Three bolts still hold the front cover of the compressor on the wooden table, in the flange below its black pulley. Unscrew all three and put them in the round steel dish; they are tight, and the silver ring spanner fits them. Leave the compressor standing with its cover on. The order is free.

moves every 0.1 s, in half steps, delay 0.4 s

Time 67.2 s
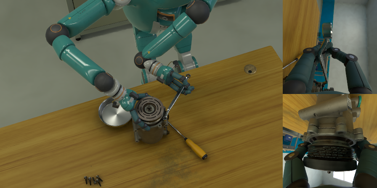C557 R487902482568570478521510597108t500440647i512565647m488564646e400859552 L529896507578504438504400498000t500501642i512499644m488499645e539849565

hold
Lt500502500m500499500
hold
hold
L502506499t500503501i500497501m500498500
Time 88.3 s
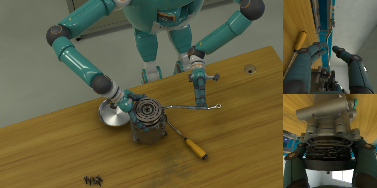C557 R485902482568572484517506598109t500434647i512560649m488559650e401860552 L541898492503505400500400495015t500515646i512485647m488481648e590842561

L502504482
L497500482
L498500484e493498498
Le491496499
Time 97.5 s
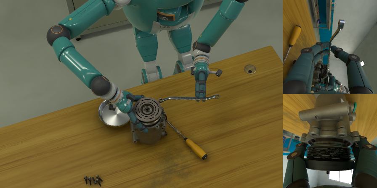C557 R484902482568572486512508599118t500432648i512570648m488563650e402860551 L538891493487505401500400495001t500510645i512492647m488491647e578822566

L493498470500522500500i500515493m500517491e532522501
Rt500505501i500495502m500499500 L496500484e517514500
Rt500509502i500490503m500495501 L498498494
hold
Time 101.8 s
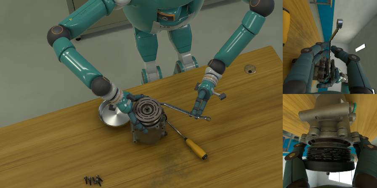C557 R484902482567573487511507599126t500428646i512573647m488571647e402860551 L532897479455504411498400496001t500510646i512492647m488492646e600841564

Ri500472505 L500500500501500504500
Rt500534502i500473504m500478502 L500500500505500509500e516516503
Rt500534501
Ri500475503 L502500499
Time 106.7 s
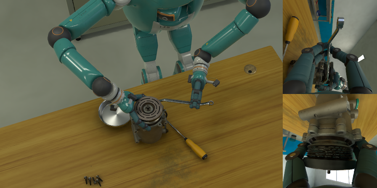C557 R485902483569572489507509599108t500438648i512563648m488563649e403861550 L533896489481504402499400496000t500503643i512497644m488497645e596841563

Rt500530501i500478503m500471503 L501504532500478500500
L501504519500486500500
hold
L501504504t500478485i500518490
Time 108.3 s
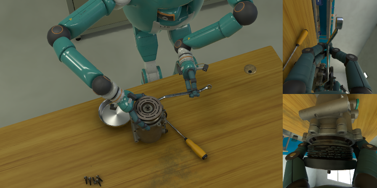C557 R485902483568572487510509599108t500438648i512563648m488563649e402860551 L534896502517504402501400496000t500501642i512498644m488498644e584846559

R496508495503506501500e500502500 L485498533497466499500t500479486e382448527
R496508495503506501500 L484500532500468500500e398466529
L484502527501470502500e421480527
R497508497503506501500 L483502523501474502500e433492525
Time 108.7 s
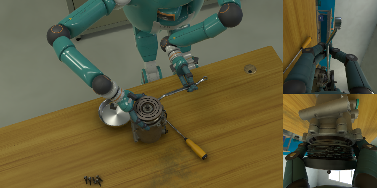C557 R485902483568572486512509599108t500438648i512563648m488563649e401860551 L532897510539505408502400496000t500500642i512498644m488498644e569847558

L482502520502476499500e441496524
L484500514502478499500e454502519
R499508496503504501500 L488502513500482500500e463506516
L489502510500486500500m500518490e470502516
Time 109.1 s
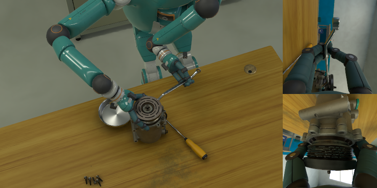C557 R485902483568572484514509599108t500438648i512563648m488563649e401860552 L529897517559504420503400497000t500500641i512498644m488499644e547839564

L489500506500490500500e477500513
L493502505500494500500t500481488i500516492m500517491e486502507
Ri500480503m500469503 L496502501500496500500t500487492i500511495m500511494e493500505
R499508496503502501500 Lt500493495i500506497m500507496
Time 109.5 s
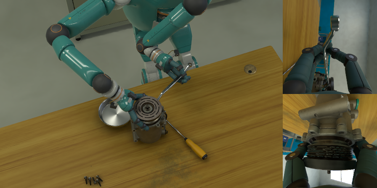C557 R485902483567572483515509598108t500438648i512563648m488563649e401859552 L526897521571504429503400497000t500499641i512498644m488499644e536840568

Lt500498498i500502499m500502499
L499500498t500504501i500497501m500498501
Lt500505502i500496502m500497502
Lt500504501m500497501
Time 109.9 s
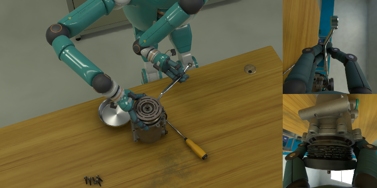C557 R485902483567572483516509598108t500438647i512563648m488563649e401859552 L525897522574504433503400498000t500500642i512498644m488499644e533840570

hold
hold
L499502498t500497499i500503499m500502499
Lt500486492i500512494m500512494
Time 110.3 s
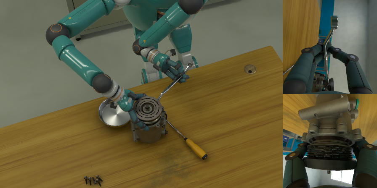C557 R485902483567572483516508598108t500438648i512563648m488563649e401859552 L525897522574504433503400498000t500504643i512495645m488497646e532840570

Lt500476485i500520489m500520489
hold
Lt500486492i500512494m500512494
L499502498t500491493i500509495m500509495
L499506498t500502499i500499499m500499499e489500506
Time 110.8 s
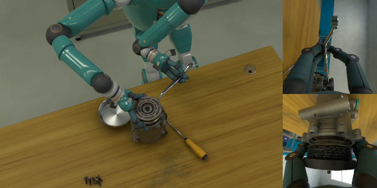C557 R485902483567572483516508598108t500438647i512563648m488563649e401859552 L525897522574504433503400498000t500504642i512496645m488496645e532840570

L499510498t500516503i500487502m500486502e485498510
L499508498t500521504i500482503m500481503e488496509
L498506501502498499500e491500505
L490506508t500510502i500491501m500491501e489504506
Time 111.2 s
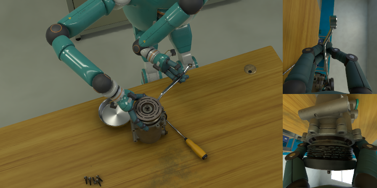C557 R485902483567572483516508598108t500437647i512563648m488563649e401859552 L525897522574504433503400498000t500500641i512498644m488498644e532840570

L481504513t500503501i500497500e488506507
L479500512e486502509
L484502508t500499500i500501500m500501500
Ri500481502m500468502 L491502505t500499500
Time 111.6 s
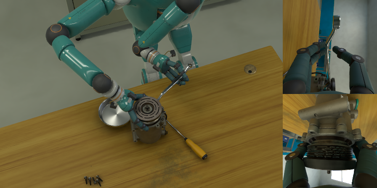C557 R485902483567572483516508598108t500437647i512563648m488562649e401859552 L525898522574504433503400497018t500518644i512483647m488483647e530840572

hold
Lm500501500
Lt500499501
Lt500497501i500505500m500506500
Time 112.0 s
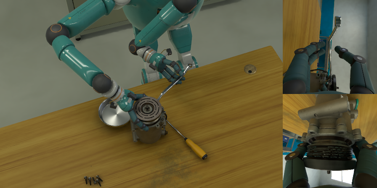C557 R485902483567572483516508598108t500437647i512563648m488562649e401859552 L521899525574504433503400497024t500521645i512480647m488480647e527841574

Lt500496501
Lt500495500i500506500m500506500
Lt500494500i500506500m500506500
Lt500494500i500506500m500506500
Lt500495500i500506500m500506500
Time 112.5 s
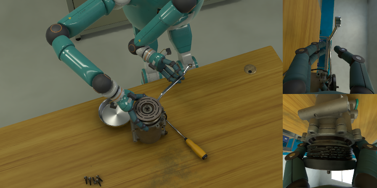C557 R485902483567572483516508598108t500437647i512562648m488562649e401859552 L520899525574504433503400497019t500519646i512483647m488483647e527841574

Lt500495500i500506500m500506500
Lt500499499i500502499m500502499
Lt500492496i500506497m500506497
L499500498t500485492i500512494m500511494
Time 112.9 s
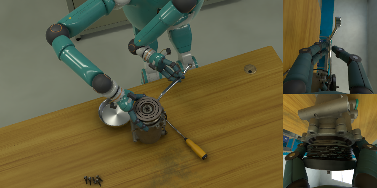C557 R485902483567572483516508598108t500437647i512562648m488562649e401859552 L520899525574504433503400497006t500512646i512489647m488490647e527841574

Lt500480490i500515493m500515493
Rt500530502i500483503 Lt500482491i500515493m500514493
hold
hold
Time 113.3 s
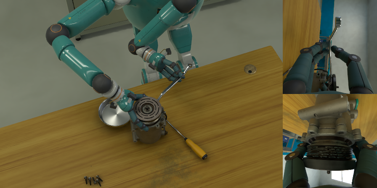C557 R485902483567572483516508598108t500437647i512562648m488562649e401859552 L520899525574504433503400497002t500511645i512491647m488492647e527841574

hold
L499498498
L497496499
L494494500500496500500
L491494503500494500500
L489494504500492500500
L489496504500492500500e483506511
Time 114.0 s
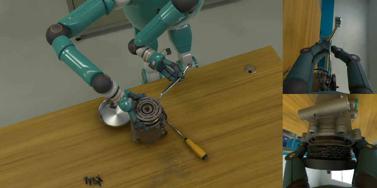C557 R485902483567572483516508598108t500437647i512562648m488562649e401859552 L520899525574504433503400497000t500510645i512491647m488493646e527841574

hold
L497498499500498500500
hold
hold
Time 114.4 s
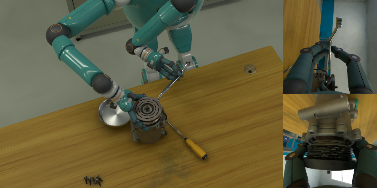C557 R485902482567572483516508598108t500437647i512562648m488562649e401859552 L519897526577504437503400497000t500509645i512492646m488492646e525842575

L500502500
hold
Ri500484502m500467502 L503502501497500503500
L503500501493500505500
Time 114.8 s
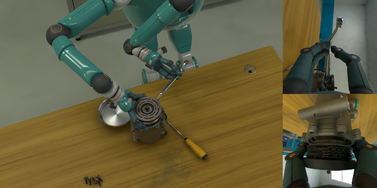C557 R484902482567572483516508598108t500437647i512562649m488562649e401859552 L518897527579505439503400497000t500509645i512492646m488492647e524842576

L503498501492500507500
L503498501490500508500
L503498501490500508500
L503496503491500505500m500517492
L503490501498500501500
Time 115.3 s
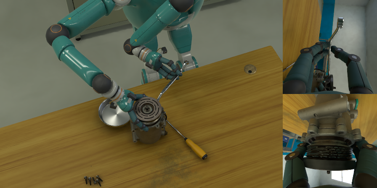C557 R485902482567572483516508598108t500437647i512562648m488562649e401859552 L518897527578505438506400500000t500509645i512492646m488492647e524842576

L503486501505498496500
L503482501508498493500e500482506
L499482498508500493500e497480510
L497488497505500496500e498490505
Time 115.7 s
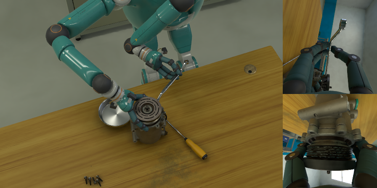C557 R485902482567572483516508598108t500437647i512562648m488562649e401859552 L518896527578505437511401506000t500509645i512493646m488491647e525841575

hold
hold
hold
L514498493500510500500
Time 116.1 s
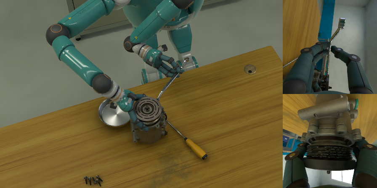C557 R485902482567572483516508598108t500436647i512562648m488562649e401859552 L518893527578505438506400500000t500509645i512492646m488491647e524838576

L529498487502520499500
L544496480501528497500
L551496477499534498500
L555494475500536500500
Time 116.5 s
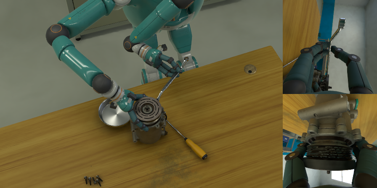C557 R485902482567572483516508598108t500437647i512562648m488562649e401859552 L518893527578505438506400500000t500509645i512492646m488491647e524838577

L554496473502536499500
L554496473501534497500
L553496476501534497500e560466490
L547498478504536499500e578476482
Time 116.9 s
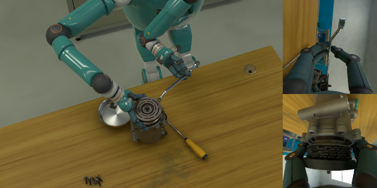C557 R485902482567572483516508598108t500437647i512562648m488562649e401859552 L528892522562504421504400498000t500509645i512492646m488491647e532829574

L539500484507536497500e594486478
L524504491509536497500e596492482
Rt500529501i500485502m500466502 L512506498511534496500e592494489
L505508502513534495500e594494495
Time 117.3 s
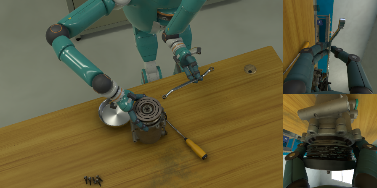C557 R485902482567572483516508598108t500437647i512562648m488562649e401859552 L539891516538504408502400496000t500509645i512492646m488492647e544821573

L503508503514534497500e596496501
R500506500 L503508503512534498500e596498505
L503508503513536495500e603502513
L504508505513536495500e610504521
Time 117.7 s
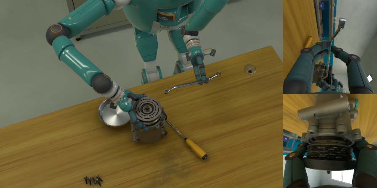C557 R485902482567572483516508598108t500437647i512562648m488561649e401859552 L543892515513511401497401489000t500509645i512492646m488491647e565818569

L502508506514536497500e609508530
L501508504514534497500e609514536
L501506502514534497500e601516542
L503506501514536497500i500512494m500518491
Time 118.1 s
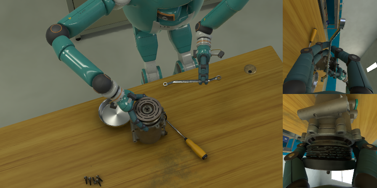C557 R485902483567572483516508598108t500436647i512561648m488561649e401859552 L543894516488521403490403480000t500509645i512492646m488491647e586818570

L503506503514536497500
L503506503514534497500
L501508502514534497500
L501508502513534495500
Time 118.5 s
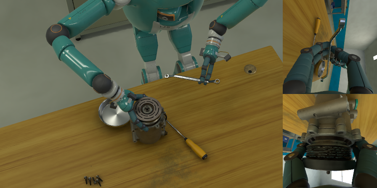C557 R485902483567572483516508598108t500436647i512561648m488561649e401859552 L543896517465531412481405474000t500509645i512492646m488491647e609820577

L501508504513534495500
L501510502515534494500
L500514500516532492500
L497520497520526484500
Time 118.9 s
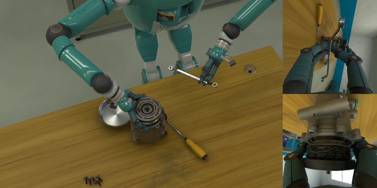C557 R485902483567572483516508598108t500436647i512561648m488561649e401859552 L543898518445540427471409472000t500509645i512492646m488492647e621821586

L492526495521518477500
L486530492522510473500
L486534490521504471500
L485534488520502469500
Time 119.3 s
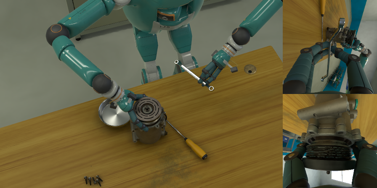C557 R485902483567572483516508598108t500436647i512561648m488561649e401859552 L543901519432551447458414470000t500509645i512492646m488492647e629828590

Rt500531502i500487502 L485534488520504467500
L485534488518504468500
L485534488519502470500
L486534490520502469500e421502465
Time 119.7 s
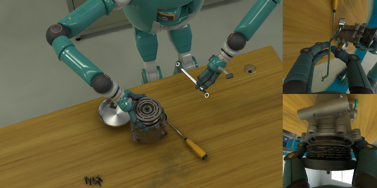C557 R485902482567572483516508598108t500436647i512561648m488561649e401859552 L541908517442572462440430461000t500509645i512492646m488492647e618822583

L485536488520504469500e432518466
L485540488519504470500e437532464
L486544490517502472500e440540465
L486546490513502478500e444540470
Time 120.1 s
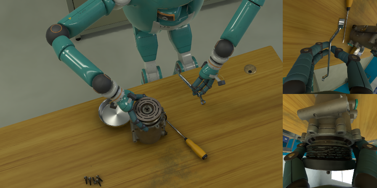C557 R485902482567572483517508598108t500436647i512561648m488561649e401859552 L538916515460588475425453454000t500509645i512492646m488492647e599816575

L487550494510502481500e452542473
L489546493507500485500e464542477
L492540495507500489500e473542480
L495524498504500494500e487528488
